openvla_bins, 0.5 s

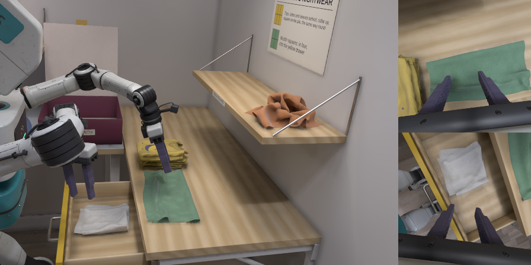R -357 186 1185, 5 91 41, 95 8 -29, 50. L -113 111 1357, 24 89 40, 13 37 -92, 66. Base. Camera 1504, 9 -93 -36

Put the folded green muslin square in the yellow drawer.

178 119 141 148 195 125 118 163 147 121 128 128 128 139 128 128 128
